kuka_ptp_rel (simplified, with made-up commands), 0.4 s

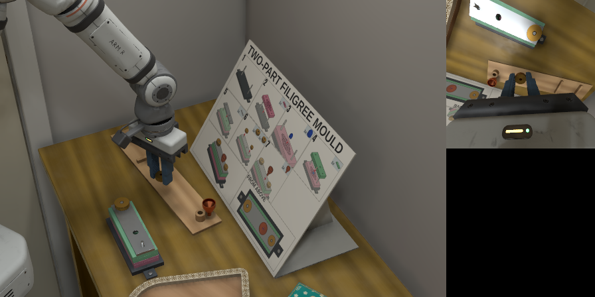R joints 28 24 124 0 31 -21, 436 -204 96, 0 -1 -100, 12 99 -1, 23. Torso joints 475. Base. Camera -438 -882 1093, 65 40 -65, 52 -86 0

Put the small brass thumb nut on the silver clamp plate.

PTP_REL {A1 5.26, A2 -3.14, A3 5.73, A4 0.29, A5 -2.50, A6 -52.84}
GRIP(0.3)
